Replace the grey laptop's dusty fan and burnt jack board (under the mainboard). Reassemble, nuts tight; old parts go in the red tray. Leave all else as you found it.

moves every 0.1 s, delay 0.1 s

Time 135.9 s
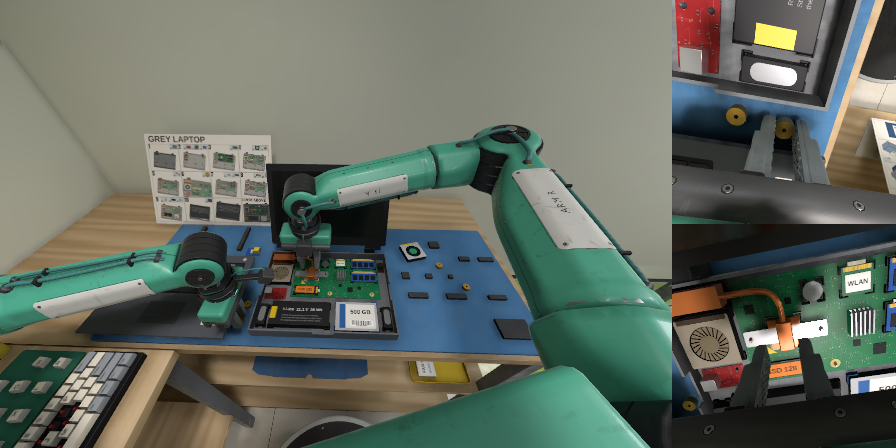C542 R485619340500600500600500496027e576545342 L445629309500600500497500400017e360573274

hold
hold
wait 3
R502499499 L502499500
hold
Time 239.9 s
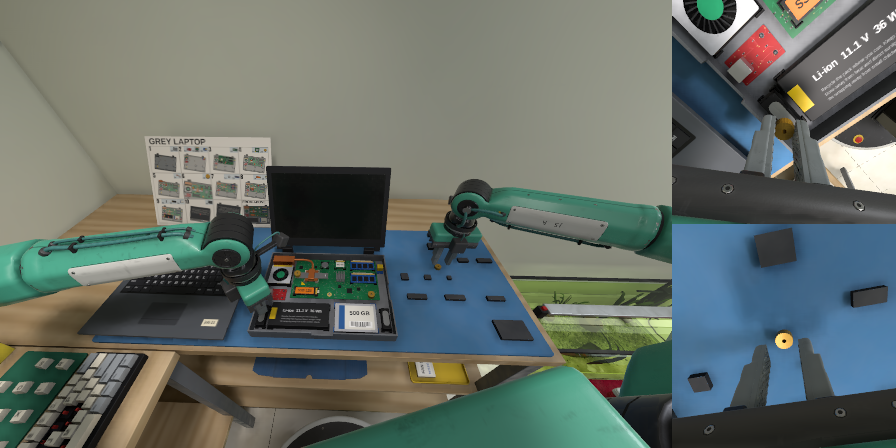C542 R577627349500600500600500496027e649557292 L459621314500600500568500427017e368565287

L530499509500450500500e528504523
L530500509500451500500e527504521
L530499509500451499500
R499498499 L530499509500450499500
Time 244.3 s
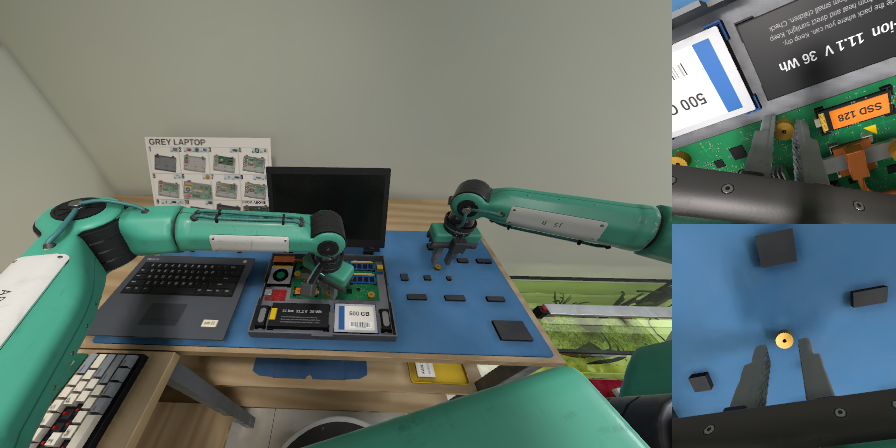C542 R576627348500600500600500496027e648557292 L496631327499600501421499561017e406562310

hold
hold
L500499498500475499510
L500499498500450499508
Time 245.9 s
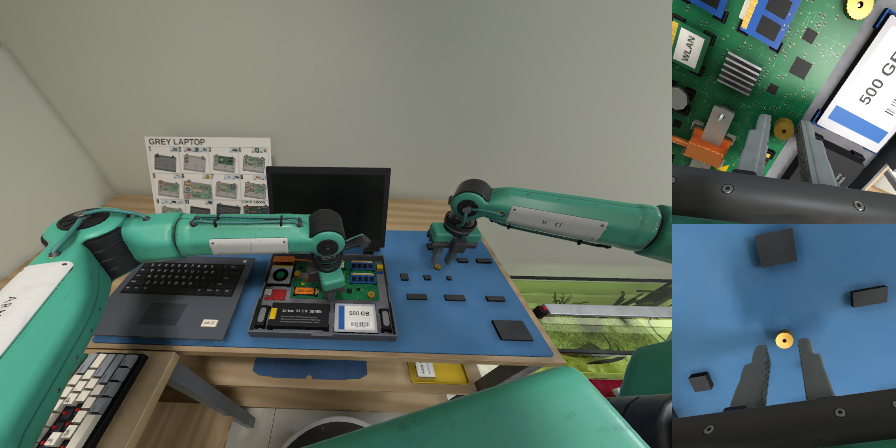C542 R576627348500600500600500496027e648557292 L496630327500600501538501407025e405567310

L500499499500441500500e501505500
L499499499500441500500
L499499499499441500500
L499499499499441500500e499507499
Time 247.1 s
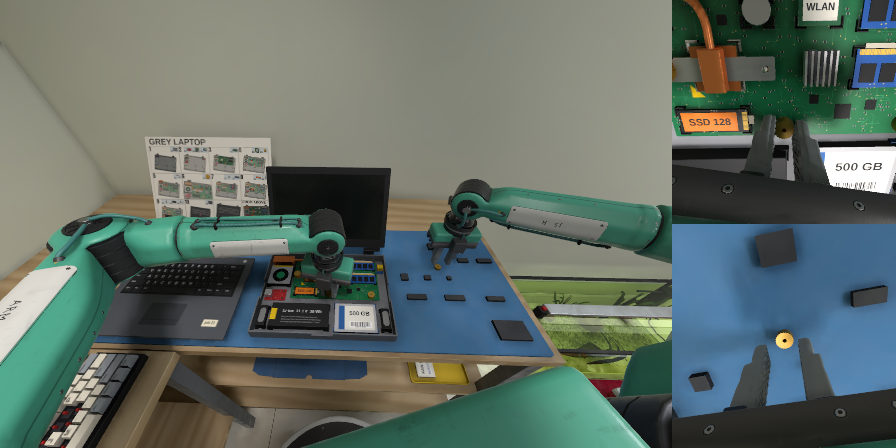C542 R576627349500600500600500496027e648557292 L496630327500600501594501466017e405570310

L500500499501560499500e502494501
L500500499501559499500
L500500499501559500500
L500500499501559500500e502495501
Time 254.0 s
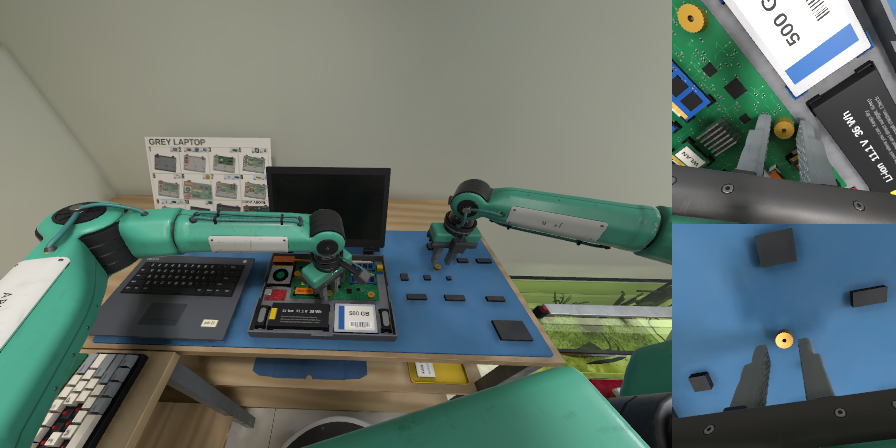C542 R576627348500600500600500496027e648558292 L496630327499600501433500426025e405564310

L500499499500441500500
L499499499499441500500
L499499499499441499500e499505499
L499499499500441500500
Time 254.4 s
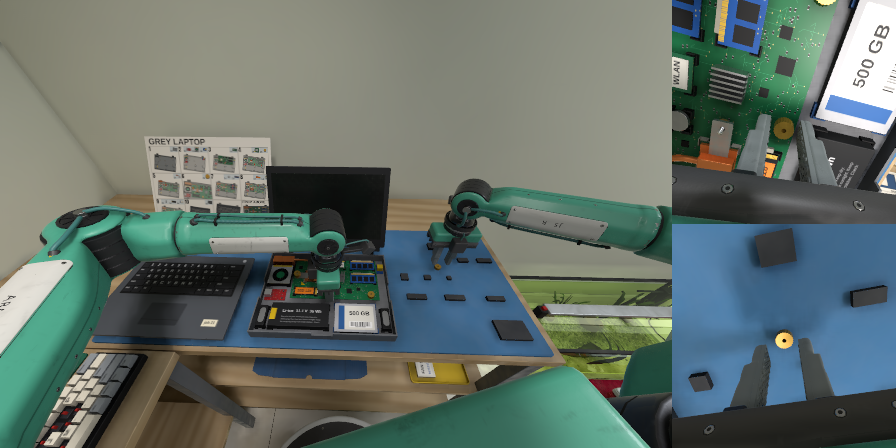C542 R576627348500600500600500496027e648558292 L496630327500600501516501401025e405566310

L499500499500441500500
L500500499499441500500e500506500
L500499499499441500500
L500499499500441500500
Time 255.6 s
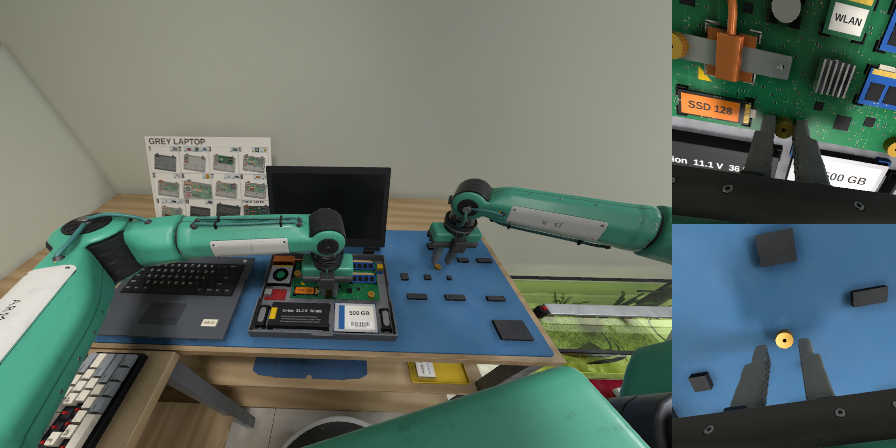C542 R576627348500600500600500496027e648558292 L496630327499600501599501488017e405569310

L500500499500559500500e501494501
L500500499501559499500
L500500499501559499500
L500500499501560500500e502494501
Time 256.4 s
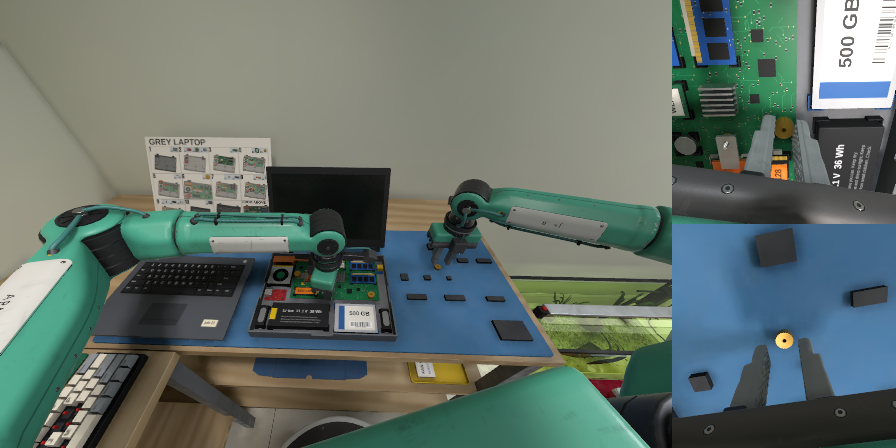C542 R576627349500600500600500496027e649558292 L496630327499600500466500406017e406565310

L500499499501559499500
L500499499501559499500
L500499499501559499500e500497500
L500499499501559499500
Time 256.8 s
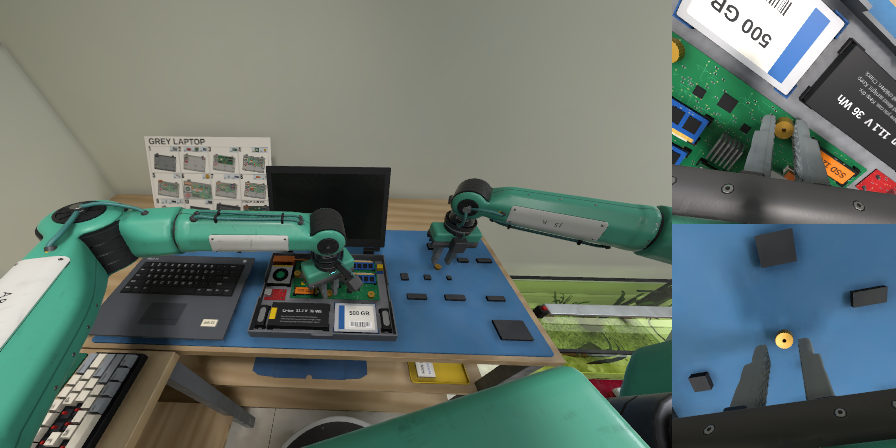C542 R576627348500600500600500496027e649558292 L496630327499600500405499467017e406563310

L500499499501559499500
L500499499501559499500e500497500
L500499499501551499510
L500499499500510499508
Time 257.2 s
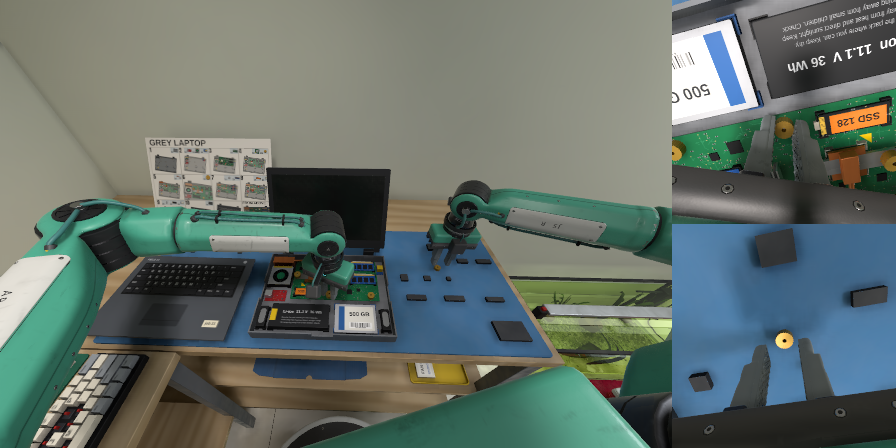C542 R576628348500600500600500496027e648558292 L496631327499600501415499552017e406563310

L500499499500465500500e499502500
L499500499500445500500
L499499499500441500500
L499499499500441500500e500502500
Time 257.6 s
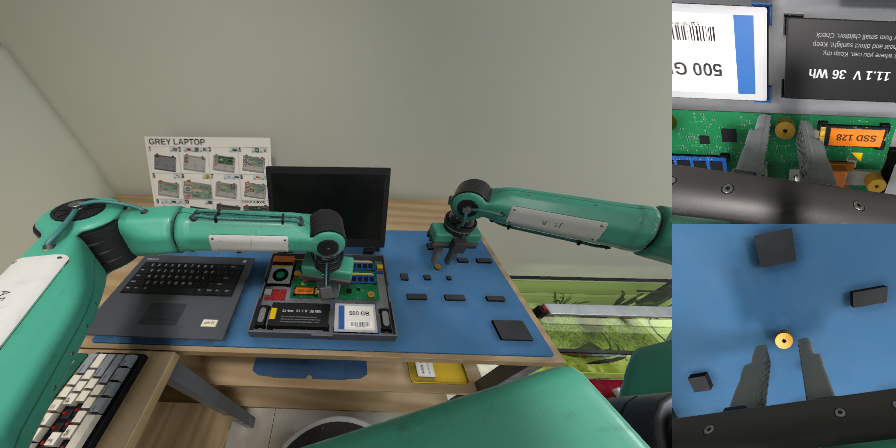C542 R576627348500600500600500496027e648558292 L496630327500600501400500506025e406562310

L499500499499441500500
L500499499499441500500
L499499499500440500500e500503500
L499499499500441500500
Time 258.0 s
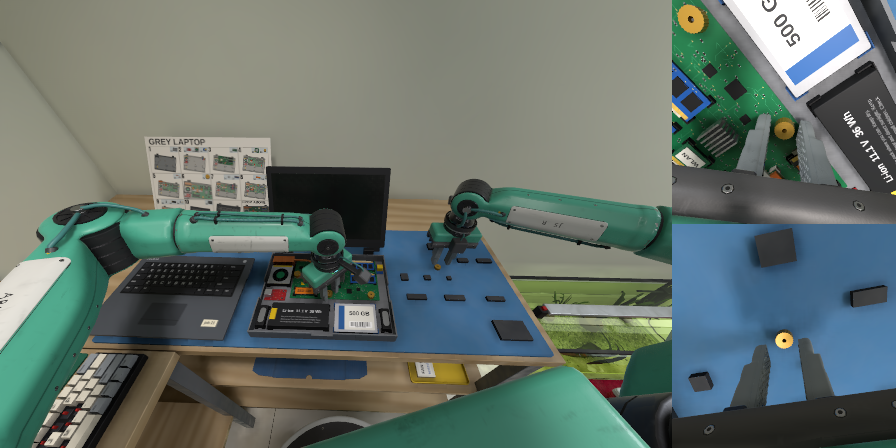C542 R576627348500600500600500496027e648558292 L496630327500600500433500426025e406564310

L499499499500441500500
L500499499499441500500e501506500
L500499499499441500500
L499499499499441500500
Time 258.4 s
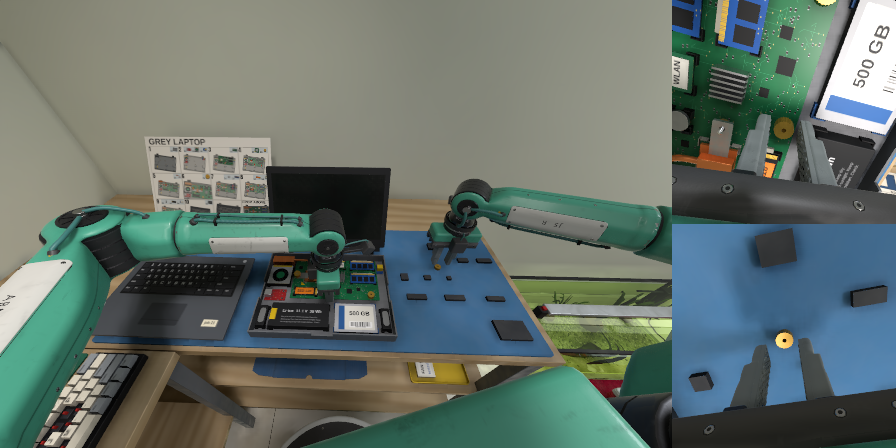C542 R576627348500600500600500496027e648558292 L496630327500600501516501401025e405566310

L499500499500441500500e501504500
L499499499500441500500
L500499499500441500500
L499499499499441500500e499507499
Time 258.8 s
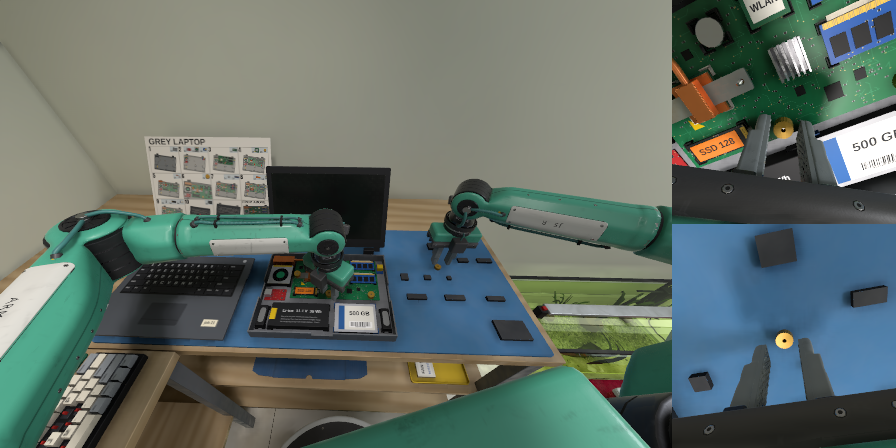C542 R576627348500600500600500496027e648558292 L496630327500600501587501451025e405568310

L499499499499441500500
L499499499500441500500e499507499
L500500499500449500475
L500499499500491500500e499500500
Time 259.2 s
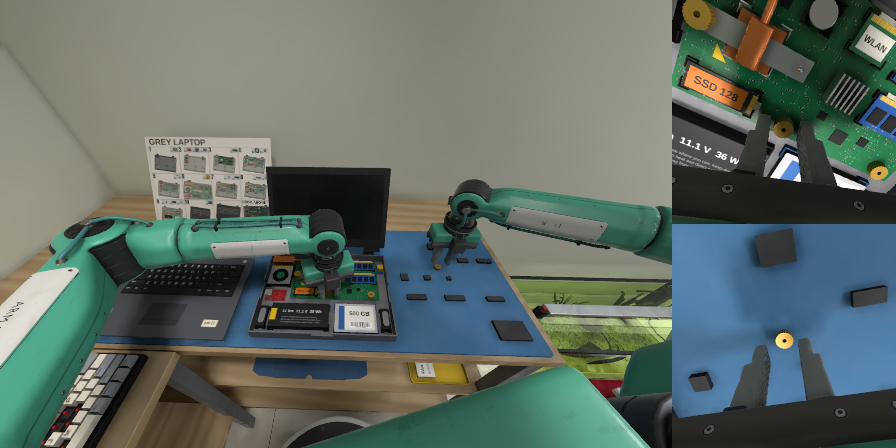C542 R576628348500600500600500496027e648558292 L496630327499600501593500536023e405571309

L500499499501535499500
L500499499501555499500
L500499499501559500500e501494501
L500499499501559500500
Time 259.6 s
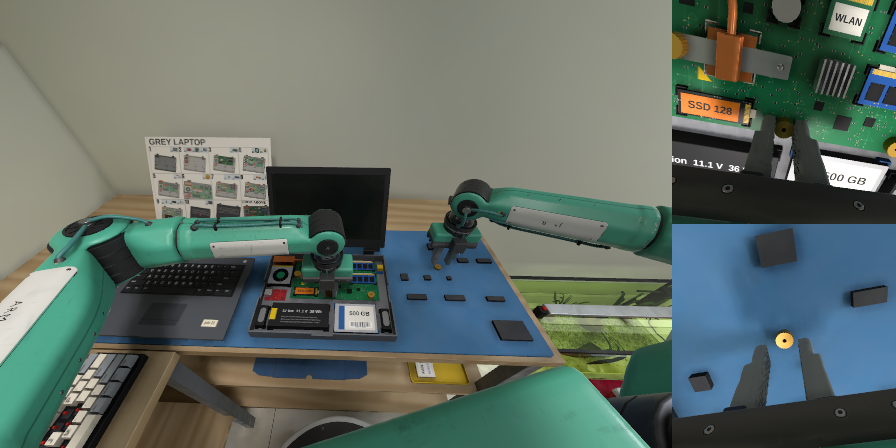C542 R576627348500600500600500496027e649558292 L496630327500600501599500488017e405570310

L500499499501559500500e501493501
L500499499500559500500
L500499499500559500500
L500499499501559500500e501493501
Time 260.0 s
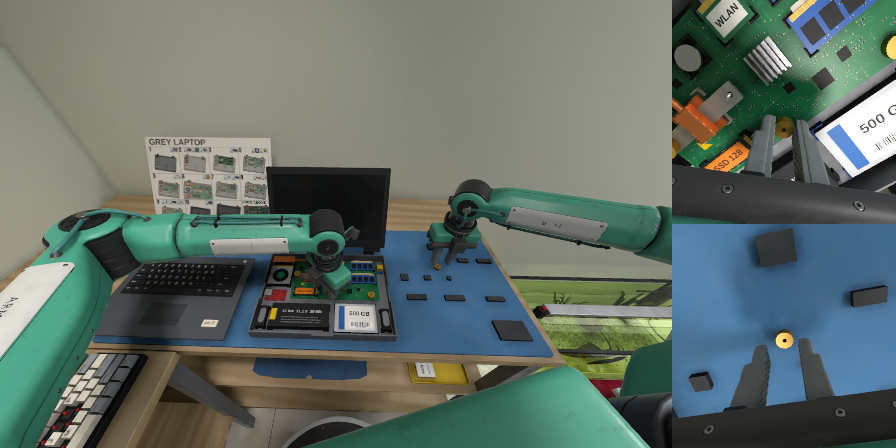C542 R576627348500600500600500496027e649558292 L496630327499600500553501415017e405567310

L500499499501560499500
L500499499501560500500
L500499499501559500500
L500499499501559499500e500496500
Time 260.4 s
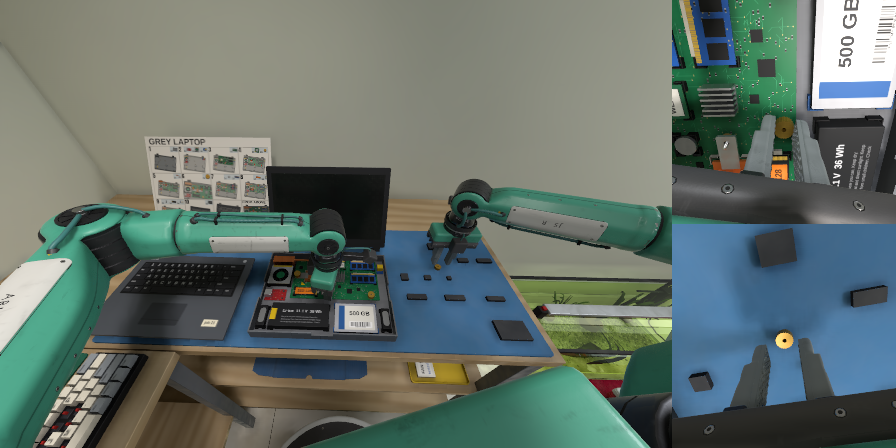C542 R576627348500600500600500496027e649558292 L496630327499600500466500406017e406565310

L500499499501559499500
L500499499501559500500
L500499499501559500500e502496501
Re498498502 L500499499501559499500
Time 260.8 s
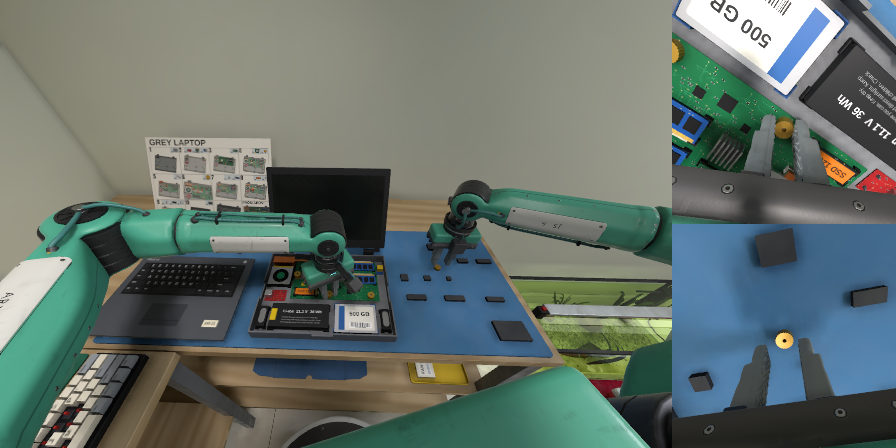C542 R576628348500600500600500496027e649558292 L496631327499600500405499468017e406564310

L500499499501559499500
L500499499501559499500
L500499499501555499500
L500499499500534499500e500499500
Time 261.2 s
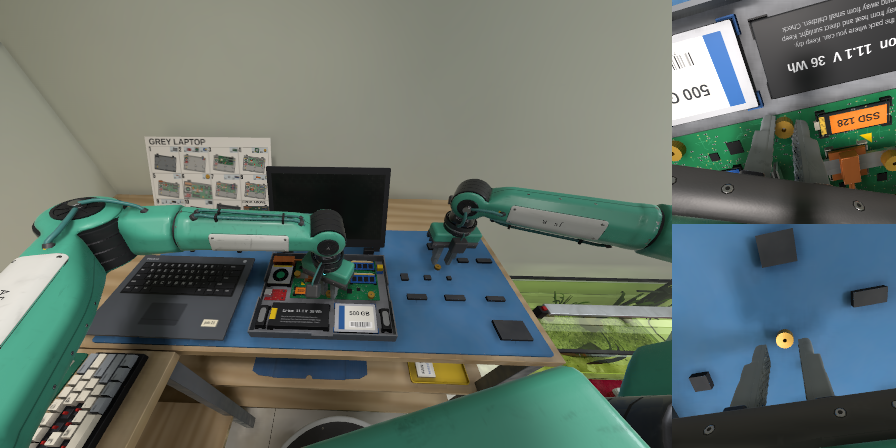C542 R576627348500600500600500496027e648557292 L496630327499600501415499553017e406562310

L500499499500512500500
hold
hold
L500499499500475499510
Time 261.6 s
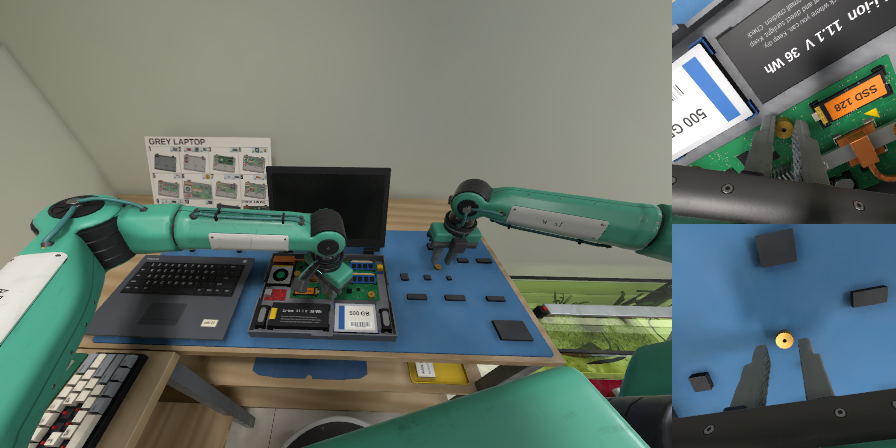C542 R576627348500600500600500496027e648557292 L496630327499600501428499569017e406561310

L500499499500450499508
L500499499500441500500e500503500
L499499499499441500500
L499500499499441500500e500503500
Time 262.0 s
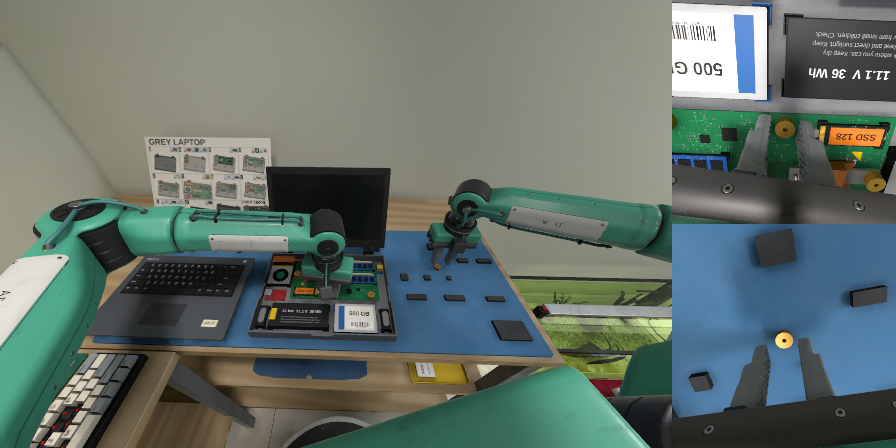C542 R576628348500600500600500496027e648557292 L496630327500600501400500506025e406563310

L499500499500441500500
L499499499500441500500
L499499499499441500500e501504500
L499499499499441500500
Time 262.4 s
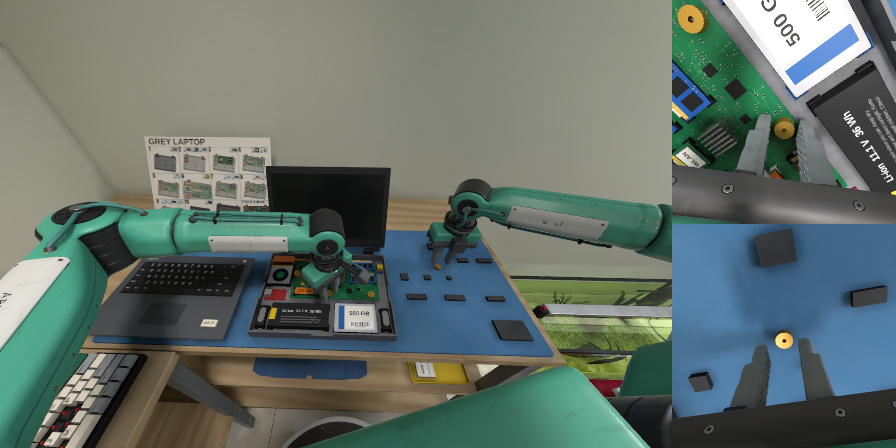C542 R576627348500600500600500496027e648557292 L496630327500600501433500426025e405564310

L500499499500442500500
L500500499500442500500e500504500
L499499499499441500500
L499499499499441500500
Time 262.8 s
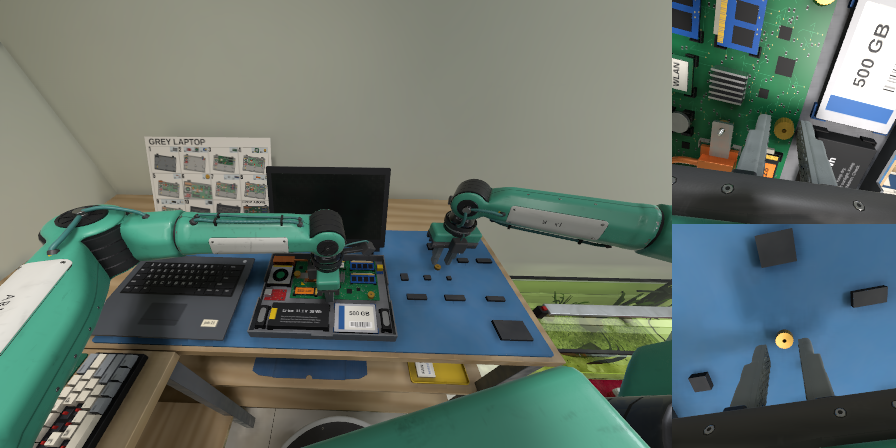C542 R576627348500600500600500496027e648556292 L496630327500600501515501401025e405565310

L499499499500449500475
L499499499500491500500e500500500
L500499499500535500500
L500499499501555500500
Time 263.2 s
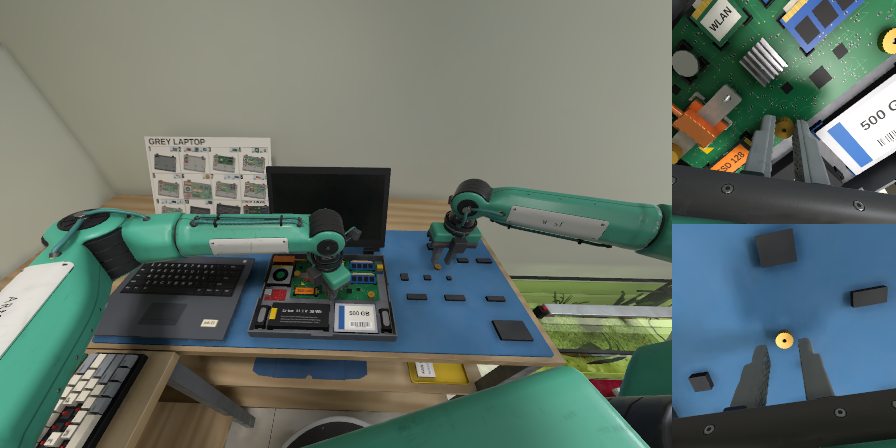C542 R576627348500600500600500496027e648557292 L496630327500600501551501414017e405567310

L500499499501559500500e502495501
L499499499501559500500
L499499499501559500500e502493501
L499499499501559500500
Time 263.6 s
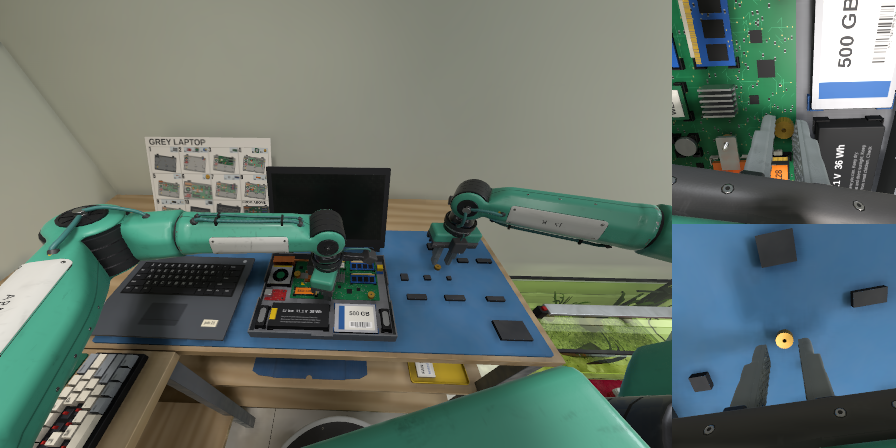C542 R576627348500600500600500496027e648556292 L496630327500600500465500406017e405565310

L500499499501559500500
L500499499501559499500
L500499499501559499500e500497500
L500499499501558499500
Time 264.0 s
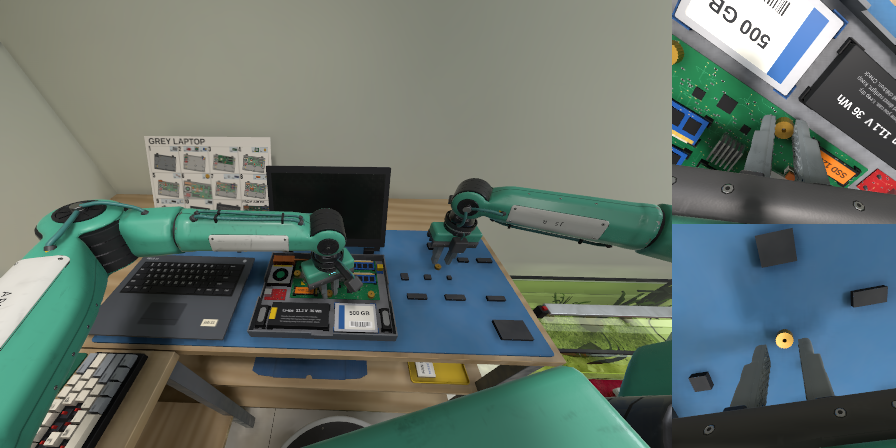C542 R576627348500600500600500496027e648556292 L496630327499600500405500469017e406563310

L500499499501558499500
L500499499501559499500e500497500
L500499499501551499510
L500499499500509500508
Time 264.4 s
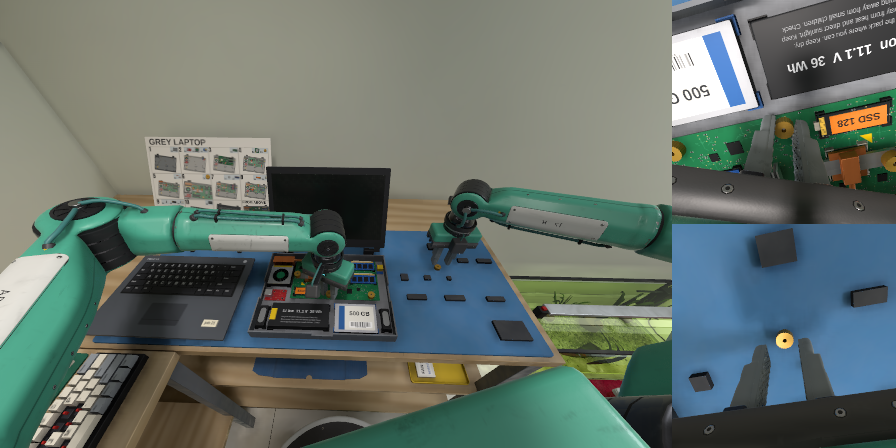C542 R576628348500600500600500496027e648557292 L496631327499600501415499553017e406562310

L500499499500465500500e500502500
Re500504501 L499499499500445500500
L499499499500441500500e500504500
L499499499500441500500
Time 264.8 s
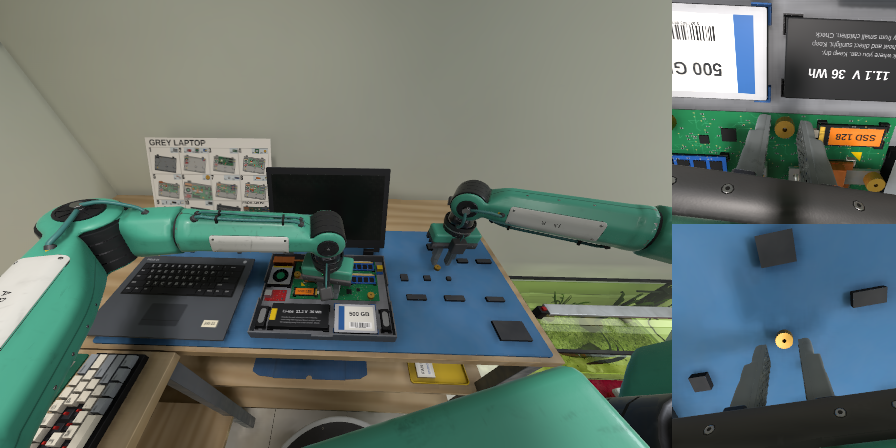C542 R576628348500600500600500496027e648557292 L496631327499600501400499506025e406562310

L500498499500441500500e500503500
L499500499499441499500
L499500499499442500500e500502500
L499499499500442500500
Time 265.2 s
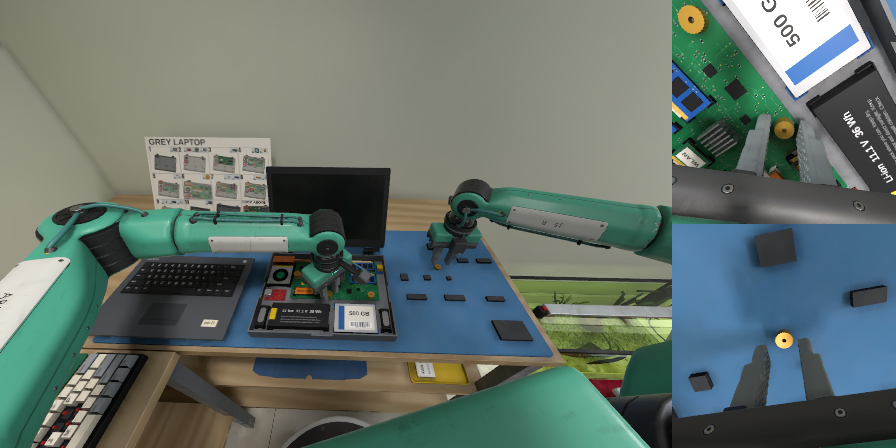C542 R576627348500600500600500496027e648557292 L496630327500600500433500426025e405564310

L500498499500441500500
L500499499499441500500
L499500500499441500500e501505500
L499500499500441500500
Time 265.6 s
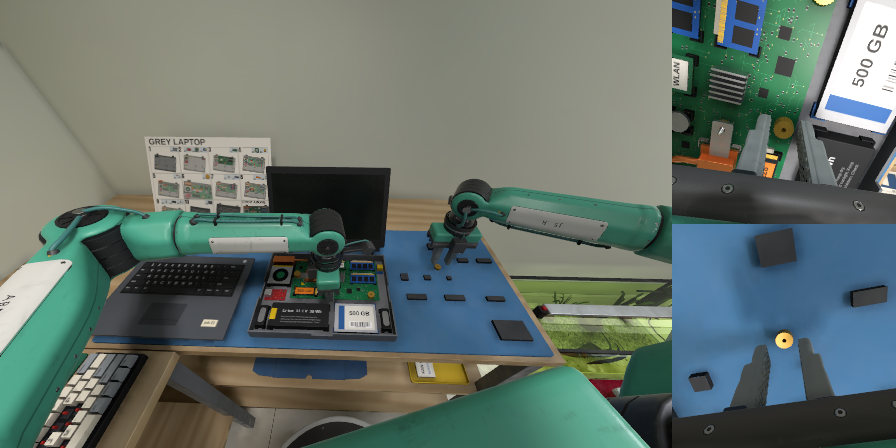C542 R576627348500600500600500496027e648557292 L496630327500600501515501401025e405566310

L499499499500450500475
L499499498500491500500
L500499499500535500500e502496501
L500499499500555500500
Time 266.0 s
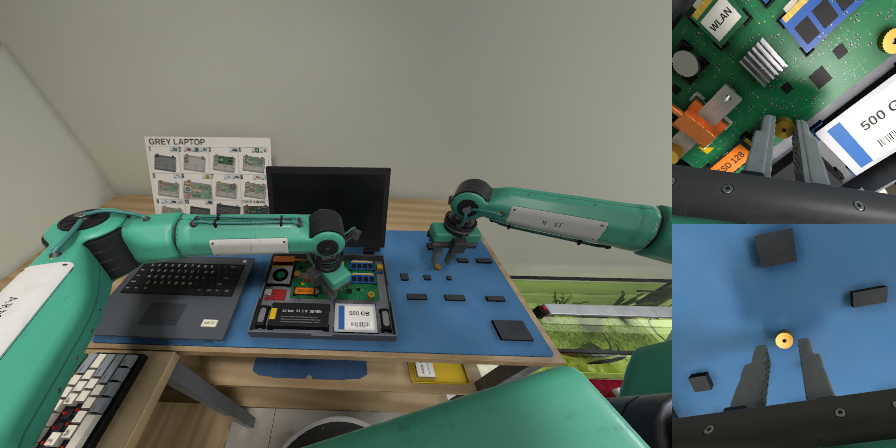C542 R576627348500600500600500496027e648557292 L496630327500600501551501414017e405567310

L499499499501559500500
L499499499501560500500e502494501
Re499498502 L499499499501559500500
L500499499501559500500
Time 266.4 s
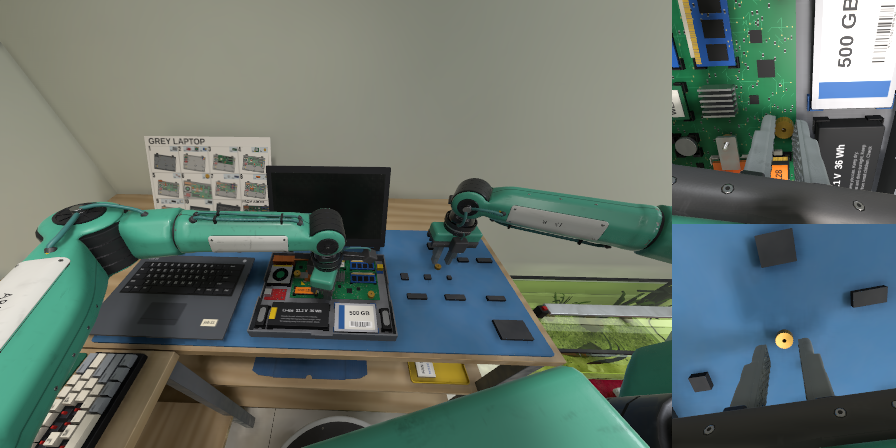C542 R576627348500600500600500496027e648557292 L496630327500600501465500406017e405564310

L500499499501560500500
L499499499501560500500
L499499500501560500500
L500499499500560500500e502496501
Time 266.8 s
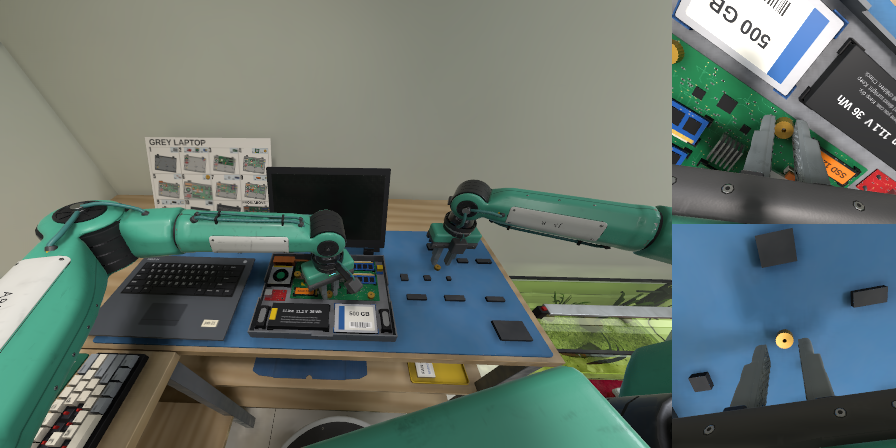C542 R576628349500600500600500496027e648557292 L496631327499600501405500468018e406563310

L500499499500555499500
L500499499500534499500
L500499499501513499500
hold
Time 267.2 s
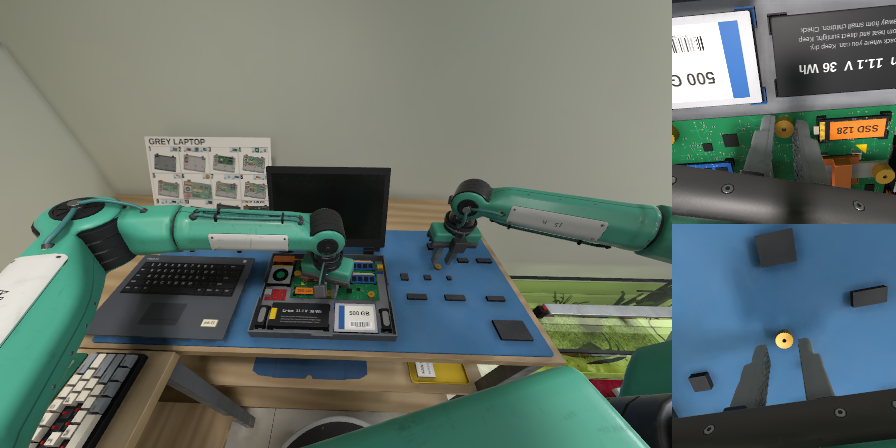C542 R576627348500600500600500496027e648557292 L496630327500600500405500531017e406562310

L500499499500501500500
hold
hold
L500499499500522500500
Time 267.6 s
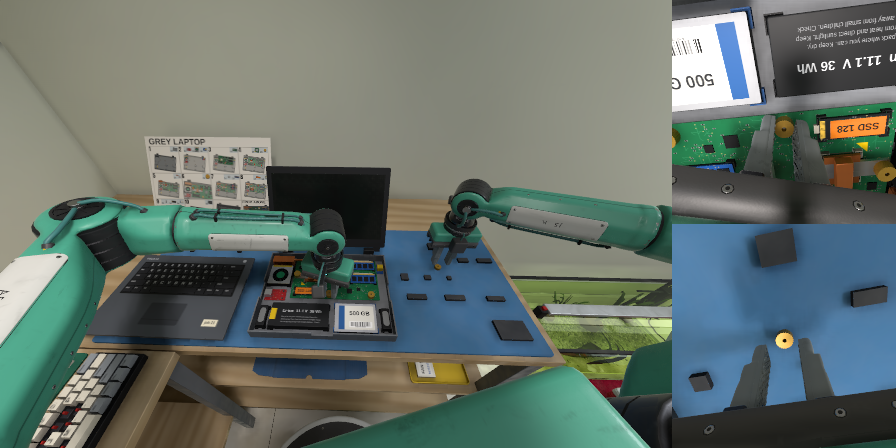C542 R576627348500600500600500496027e649557292 L496630327500600501405499532017e406562310

L500499499501540500500e501496501
Re499499502 L500499498501529499500
L500499498500511500500
hold
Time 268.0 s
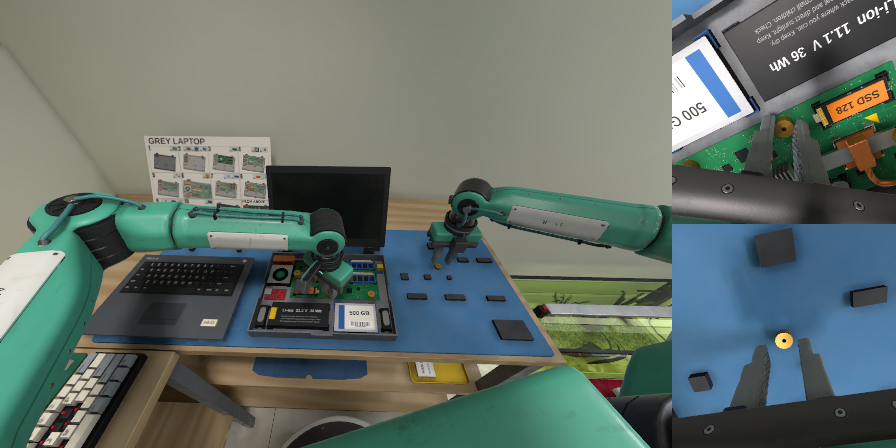C542 R576627348500600500600500496027e648558292 L496630327500600501424499565017e406560310

hold
R500508498 L499499498500500499510
R500517498 L499499498500500499509
R499517499
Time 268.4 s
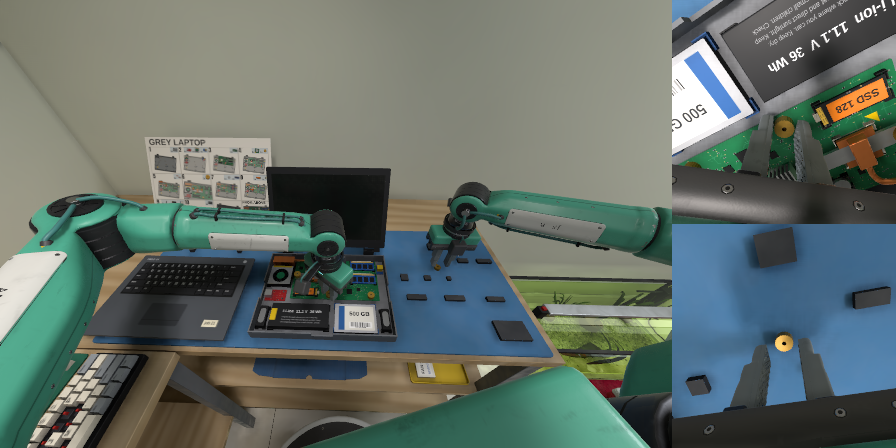C542 R576630348500600500600500496027e648558292 L496631327500600501425499566027e406560310

R499511499 L499497499
R499505499 L499488500
R499501499500500500473 L499478499500499500500
L496478499500496500500
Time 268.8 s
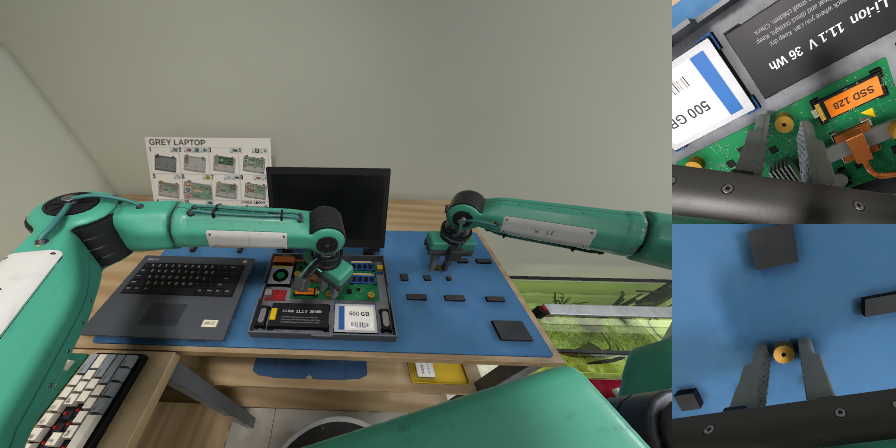C542 R576635348500600500600500496027e648559293 L496627327500600501425499566026e406559310

R499500499 L491484500500491500500
L486491499500484500500
L482494498500476500500
L474496499499466500500
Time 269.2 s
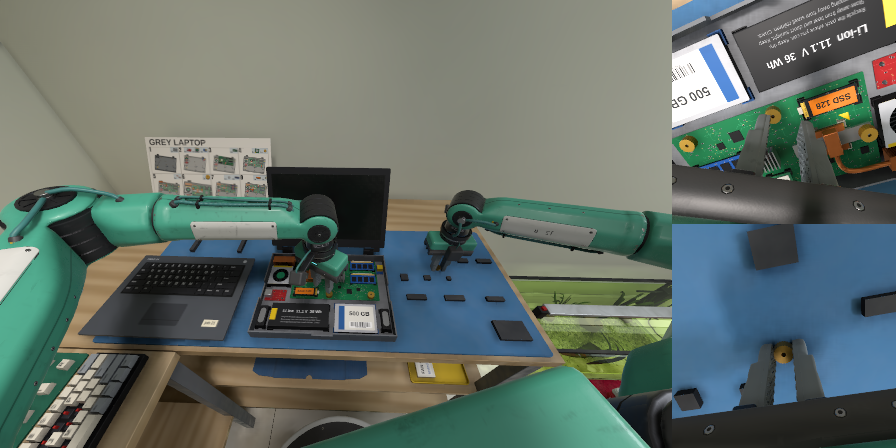C542 R576635348500600500600500496017e648559293 L492621327500600501414499551026e402556309

R499498499 L467496499499457500500
R499486499 L463496499500453500500
R499473499 L462496499500452500500e469496482
R498469498 L462496498499451500500e471494481
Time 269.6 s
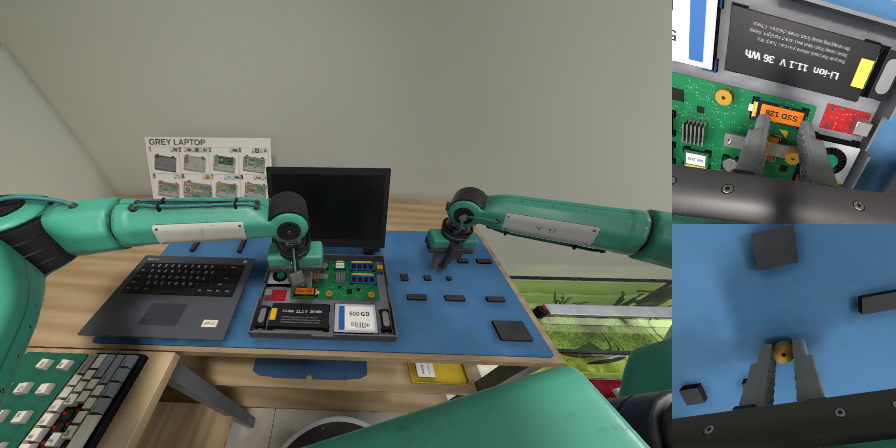C542 R576631348500600500600500496017e648559293 L478620327500600501401500488026e390556303

R495474498500499500500e498492502 L462496498499451500500
R487484498500495500500e494492510 L462497499499451500500
R476491497500490499500 L462497499499451500500
R463497494500486499500 L462497499499451501500
